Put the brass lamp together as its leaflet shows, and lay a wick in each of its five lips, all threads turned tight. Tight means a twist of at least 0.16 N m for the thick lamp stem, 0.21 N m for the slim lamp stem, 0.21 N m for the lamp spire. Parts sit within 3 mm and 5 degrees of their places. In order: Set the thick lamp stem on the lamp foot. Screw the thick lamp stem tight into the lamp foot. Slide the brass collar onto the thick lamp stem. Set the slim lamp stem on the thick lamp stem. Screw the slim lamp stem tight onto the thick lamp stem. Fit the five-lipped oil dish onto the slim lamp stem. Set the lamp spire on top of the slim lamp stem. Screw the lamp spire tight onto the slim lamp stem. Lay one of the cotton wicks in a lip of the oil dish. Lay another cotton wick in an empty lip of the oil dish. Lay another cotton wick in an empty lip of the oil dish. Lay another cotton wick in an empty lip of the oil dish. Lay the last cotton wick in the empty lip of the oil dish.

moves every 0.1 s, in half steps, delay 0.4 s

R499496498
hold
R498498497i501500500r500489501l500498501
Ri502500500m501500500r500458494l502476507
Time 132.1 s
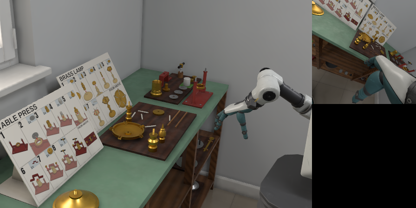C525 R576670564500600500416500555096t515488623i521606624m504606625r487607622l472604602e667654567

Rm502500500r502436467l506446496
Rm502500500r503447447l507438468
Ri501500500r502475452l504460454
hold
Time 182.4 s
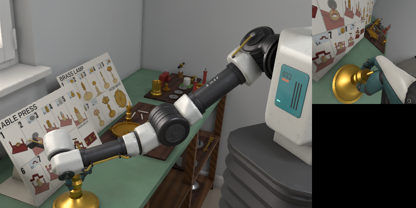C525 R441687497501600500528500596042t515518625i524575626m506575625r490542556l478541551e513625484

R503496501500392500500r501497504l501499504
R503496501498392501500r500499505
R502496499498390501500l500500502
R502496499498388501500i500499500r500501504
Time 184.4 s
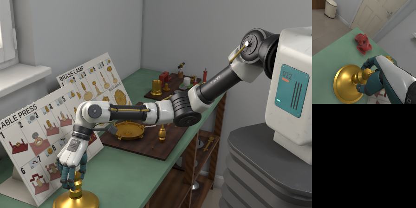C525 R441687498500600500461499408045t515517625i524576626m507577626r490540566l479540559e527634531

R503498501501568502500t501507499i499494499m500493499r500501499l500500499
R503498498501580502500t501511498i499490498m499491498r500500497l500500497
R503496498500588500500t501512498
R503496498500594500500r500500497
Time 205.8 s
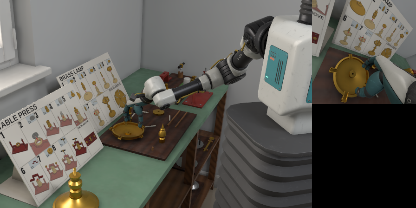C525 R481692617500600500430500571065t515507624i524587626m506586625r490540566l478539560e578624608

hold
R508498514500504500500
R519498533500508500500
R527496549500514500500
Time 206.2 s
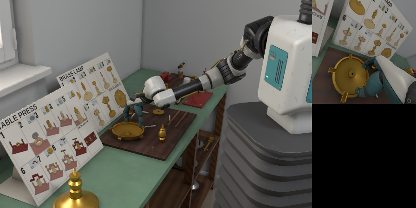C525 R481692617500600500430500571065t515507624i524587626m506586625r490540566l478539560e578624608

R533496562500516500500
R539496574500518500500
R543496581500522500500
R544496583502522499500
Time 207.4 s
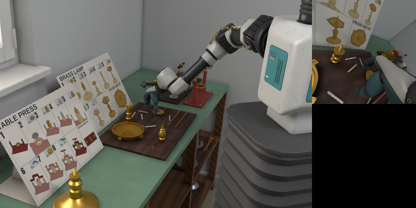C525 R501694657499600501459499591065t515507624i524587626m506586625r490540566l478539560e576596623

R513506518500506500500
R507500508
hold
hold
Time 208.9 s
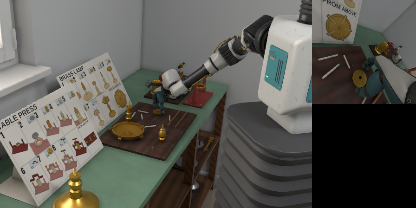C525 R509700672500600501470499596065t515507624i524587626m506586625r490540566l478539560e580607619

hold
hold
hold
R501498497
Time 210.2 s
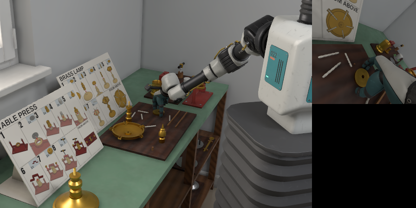C525 R509704671500600501471499596065t514507624i524587626m506586625r490540566l478539560e579614615

hold
R501496497t500506500i500496500m500495500
hold
Ri500496500m500495500
R501498497t500505500i500496500m500495500
Rt500505500i500495500m500495500
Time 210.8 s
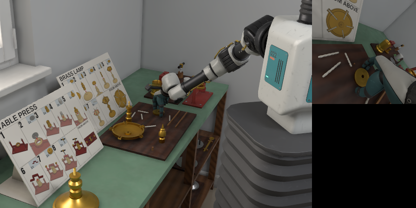C525 R509704671500600501471499596065t515507624i524587626m506586625r490540566l478539560e579614615

Rm500498500
Rt500500501i500495500m500501500
Rt500504500i500499499m500498499l501500499
Rt500509499i500497499m500495499r500501498l501500497
R501498497t501512499i499496499m500494499r500500497
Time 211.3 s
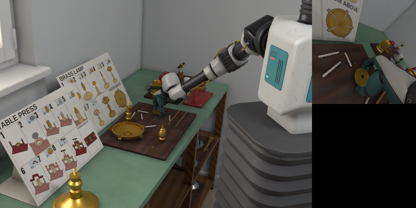C525 R509704671500600501471499596053t515512624i524580626m506580625r490540566l478539560e579614615

Rm500496499
Ri499495500m500495499r500500497l501500497
Rr500500497
Ri500495500
R501496497r500500497l500500498
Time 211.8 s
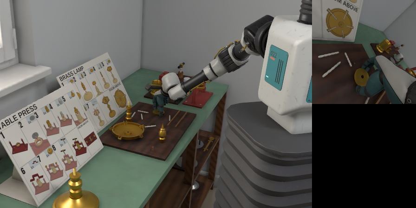C525 R509704671500600501471499596052t515512624i524579625m506579625r490541564l479539558e579614615

hold
Rt500511499r499501497l500500498
hold
hold
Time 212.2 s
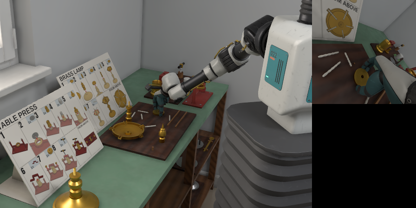C525 R509704671500600501471499596051t515512624i524579625m506579625r491540561l480539555e579614615

R499476498r500501499l500501499
R499460498
R498466497
R502484495r500501499l500501499
hold
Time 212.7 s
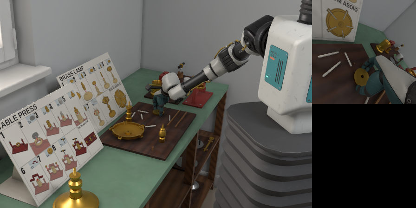C525 R509704671500600501471499596051t515513624i524579625m506579625r490541558l479539553e579613615

hold
R498472497
R493452492
R479452471500496500500
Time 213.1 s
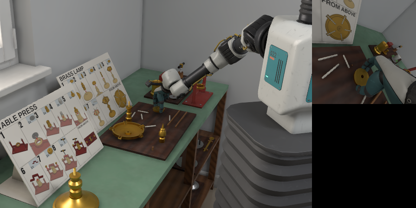C525 R509699671500600501471499596051t515513624i524579625m506579625r490542557l478541551e580606619

R465462446500494500500
R451474429502492499500
R444484417502490499500
R448490408500490500500
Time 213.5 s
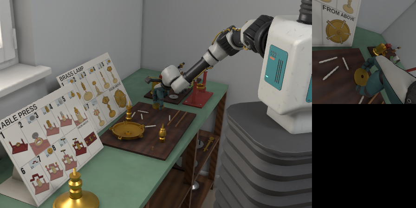C525 R508694671500600501471499596051t515513624i524579625m506579625r490542556l478541551e577598622

R459492403500490500500
R473494398498490501500
R484494394498490501500
R498494395500492500500
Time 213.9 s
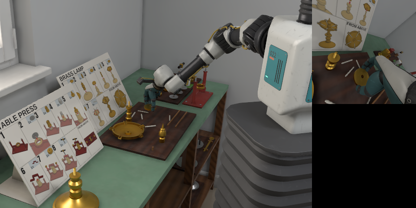C525 R497690655500600502464498593051t515513624i524579625m506579625r490542556l478541551e574595623

R506494393500492500500
R515496395500492500500
R519496395500494500500
R523496395500494500500
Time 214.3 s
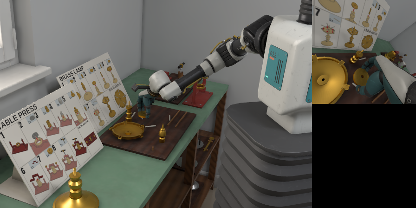C525 R492690633499600502458498591051t515513624i524579625m506579625r490542556l478541551e577608618

R524496397500494500500
R526498396500494500500
R526498400500494500500
R525496406498494501500
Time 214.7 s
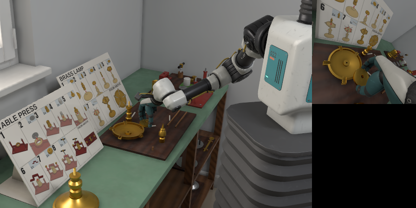C525 R495689611499600502454498589051t515513624i524579625m506579625r490542556l478541551e584622609

R522496417
R517496433500496500500
R513498449
R507498471
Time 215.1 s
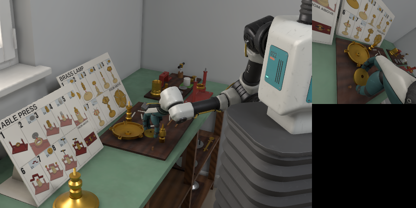C525 R501689589499600502450497586051t515513624i524579625m506579625r490542556l478541551e592640590

hold
hold
hold
hold
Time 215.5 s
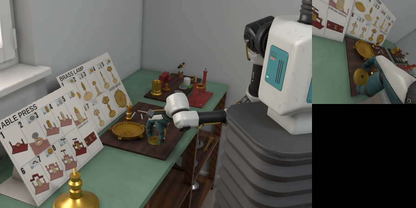C525 R505689576498600502448497585051t515513624i524579625m506579625r490542556l478541551e597649572

hold
R499498498
R499500498
hold
hold
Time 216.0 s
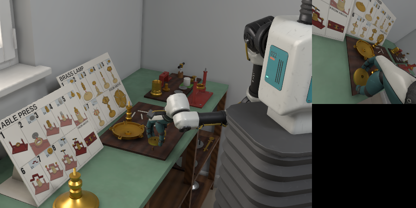C525 R505689576498600502448498585051t515513624i524579625m506579625r490542556l478541551e597649570

hold
B497503500
B490510500
B482517500
B478521500
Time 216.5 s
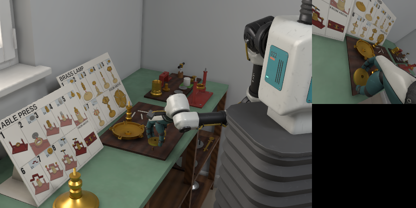C525 R505690576498600502448498585051t515513624i524579625m506579625r490542556l478541551e597649570

B481518500
B490510499
hold
hold
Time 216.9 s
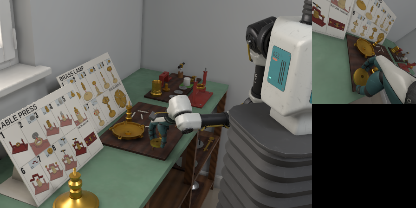C525 R509690574499600502448498585051t515513624i524579625m506579625r490542556l478541551e603649567

hold
hold
hold
hold
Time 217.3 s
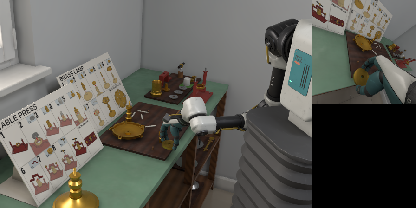C525 R518689569498600502448497585051t515513624i524579625m506579625r490542556l478541551e609649564

hold
hold
hold
hold
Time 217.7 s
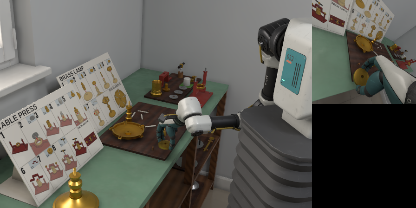C525 R515690570499600502448498585051t515513624i524579625m506579625r490542556l478541551e609649564

R483492487
R466486476500498500500
R446482466500496500500
R434482459500496500500
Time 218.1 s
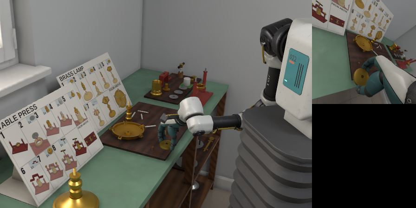C525 R516690570498600502448498585051t515513624i524579625m506579625r490542556l478541551e609649564

R421480453500496500500
R415476451500496500500
R413476448501494502500
R412476446501494502500t502511499i499495500r499501499l500501500
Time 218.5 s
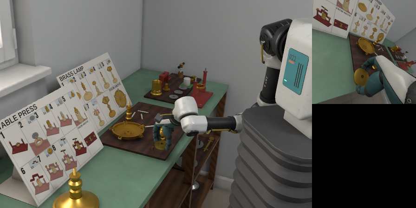C525 R510688566498600502447498584051t515513624i524579625m506579625r490542556l478541551e602652558

R415476447500494500500
R415474447500494500500
R416472444501494502500
R419472442499494503500
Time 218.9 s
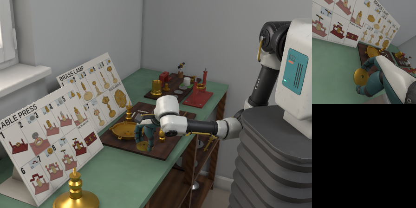C525 R492684556498600502444498583051t515513624i524579625m506579625r490542556l478541551e585654545

R420470439498494501500
R424468435498494501500
R429464432501494502500t499511499m500495500
R437464430501492502500
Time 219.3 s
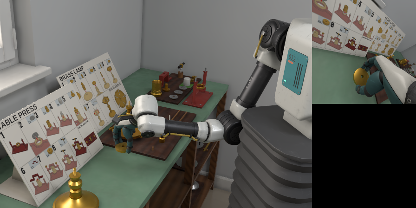C525 R473680545499600502440498580051t516513624i524579626m506579625r489543556l478542551e567649533

R445462423499490503500
R454460418498490501500
R463456410500490500500
R472458410500490500500
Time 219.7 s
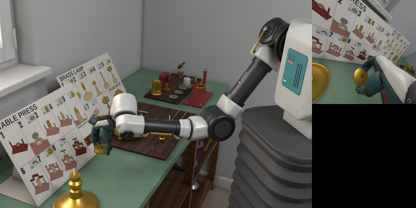C525 R456674531499600502437498577051t516513624i524579626m506579625r489543556l478542551e551640522

R477466414499492503500
R481480426499492503500
R490508453
R496530477
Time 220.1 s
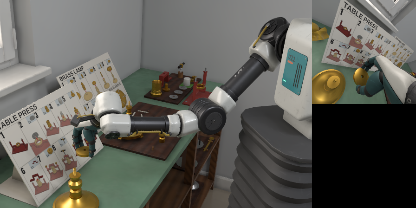C525 R445666513498600502431498572051t515513624i524579626m506579626r489543556l478542551e542628511

R502530495
R502516499
R503506501
hold
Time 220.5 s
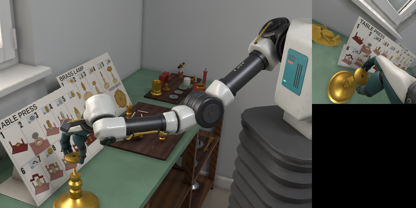C525 R440664498498600501427497569051t515513624i524579626m506579626r489543556l478542551e537619503

hold
R503494498500498500500
hold
R502494499500500500500
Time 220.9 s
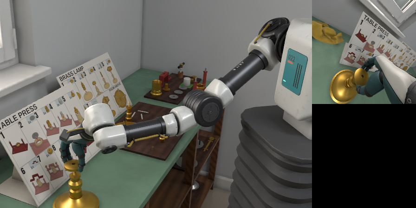C525 R440669498498600501427497569051t515513624i524579626m506579626r489543556l478542551e537619504

hold
hold
hold
hold
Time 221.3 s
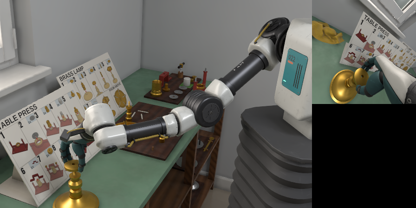C525 R440669497498600501427498568051t515513624i524579626m506579626r489543556l478542551e537619504

R504494500
R507492501
hold
hold
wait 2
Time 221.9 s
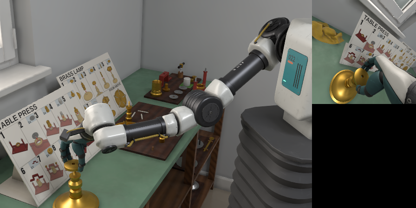C525 R440669498498600501427498568051t515513624i524579626m506579626r489543556l478542551e537619504

hold
R503496498
R503500498
R503504498
R503506498
R502506499
R502506499
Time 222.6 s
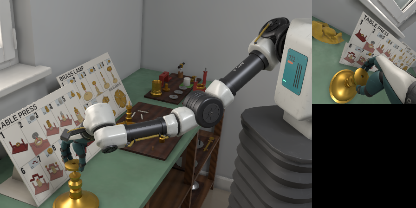C525 R441669498498600501427498568051t515513624i524579626m506579626r489543556l478542551e537620504

R503506501
R504506500
R503506498
R503506498
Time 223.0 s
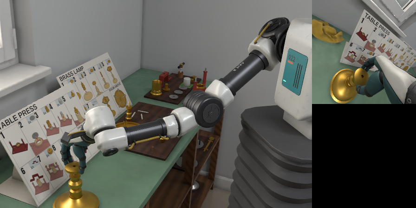C525 R441672498498600501427498568051t515513624i524579626m506579626r489543556l478542551e537620504

R502506499
R502506499
R502504499
R503506498
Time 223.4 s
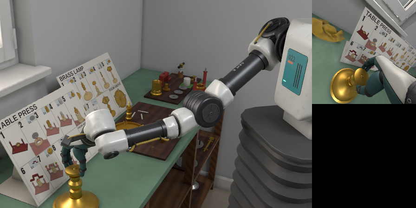C525 R441674498498600501427498568051t515513624i524579626m506579626r489543556l478542551e537620504

R503506498
R503502498
R503494498
hold
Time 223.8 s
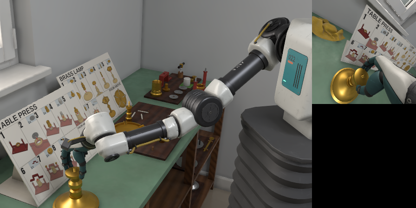C525 R441676498498600501427498568051t515513624i524579626m506579626r489543556l478542551e537619504

hold
hold
hold
hold
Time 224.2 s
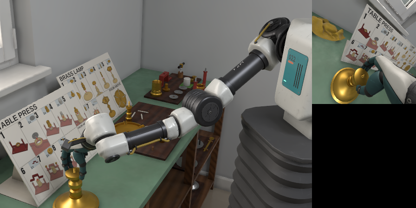C525 R441677498498600501427498568051t515513624i524579626m506579626r489543556l478542551e537619504

R504496500t501509499m500495498
Rt500504500i500498500m500498500
Rt500499500i500501500m500501500
Rt500497500i500503500m500503500
Rt500497500i500504500m500504500
hold
Rt500499500m500503500r500499502l500499501
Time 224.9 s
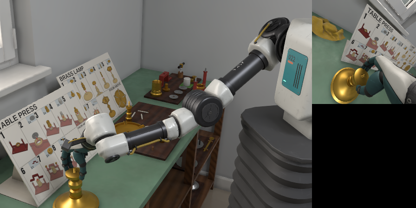C525 R441677498498600501427498568052t515512624i524580626m506579626r489543556l478542551e537619504

R502480499m500501500r501497503l501498505
R503458501t500501500r500498506l500499503
R504436503r500499504l501498505
R506424510i500500499r500500503l500500503
R513440543m500499499r500500502
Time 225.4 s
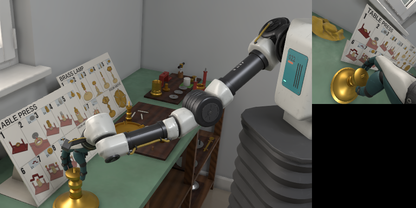C525 R441677498498600501427498568059t515510624i524584626m506583626r489543556l478542551e537619504

R521472582r500500502l501500502
R527498604r500500502
R527506609r500500502
R526508607r500500502l500500501
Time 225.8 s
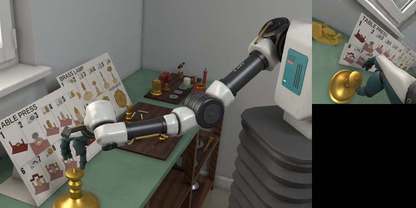C525 R441665499497600501427498568059t515510624i524584626m506584626r490540561l478540556e538621504

R527508604499500498500r500500502
R527508604l500499501
R527508604
R525508605
